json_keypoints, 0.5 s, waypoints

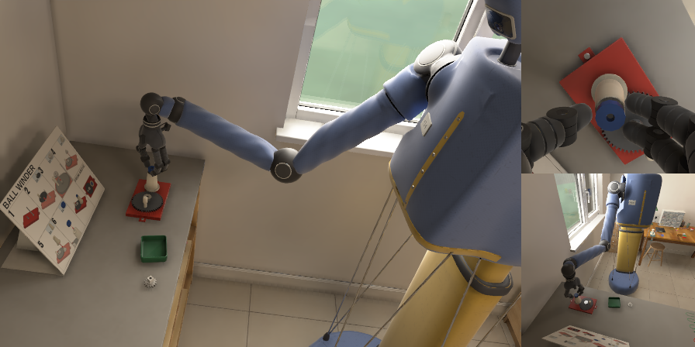R 920 -408 129, 0 0 -100, -73 68 0, 31, tips 0 -27 176, 15 26 178, -15 26 178. Base. Camera 724 1002 1237, -11 -78 -61, -99 3 14
{"arm": {"points": [920.6, -407.8, 249.4, 939.1, -424.9, 129.3, 901.6, -390.2, 129.5], "thumb": [0.0, -27.3, 176.1], "index": [15.2, 26.5, 177.5], "middle": [-15.2, 26.0, 177.9]}, "base": [0.0, 0.0, 0.000]}

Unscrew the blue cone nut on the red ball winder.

{"arm": {"points": [917.8, -408.5, 249.7, 909.6, -432.5, 129.6, 925.7, -383.6, 129.8], "thumb": [0.0, -26.8, 175.9], "index": [15.2, 26.1, 177.5], "middle": [-15.2, 25.7, 177.4]}, "base": [0.0, 0.1, 0.000]}
